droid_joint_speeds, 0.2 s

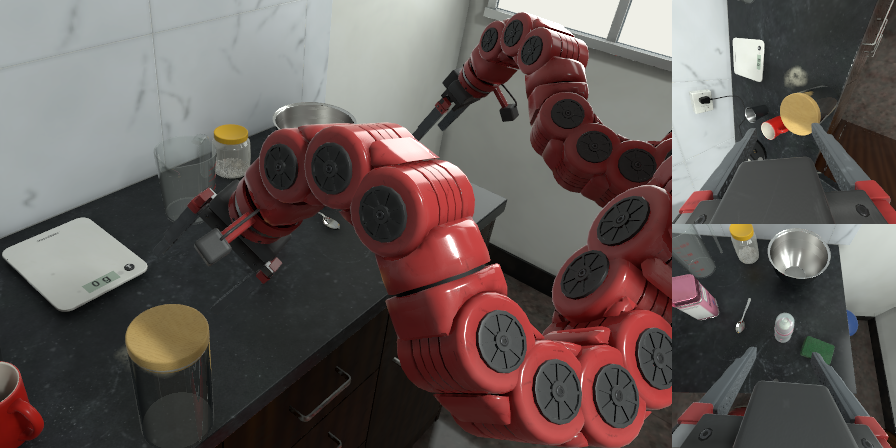R joints 13 9 -29 30 -57 -35 -33, 643 -202 220, 50 -4 -87, -6 -100 1, 80. L joints 33 11 30 33 72 -34 -65, 561 425 279, 57 17 -81, -77 -24 -59, 80. Torso joints 805. Camera 127 736 735, 50 -64 -58, -75 -65 8

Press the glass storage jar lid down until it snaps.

[0.00, 0.00, 0.00, 0.00, 0.00, 0.00, 0.00, 0.00, -0.01, 0.00, 0.03, 0.00, 0.06, 0.01, 0.02, 0.00, 0.000]
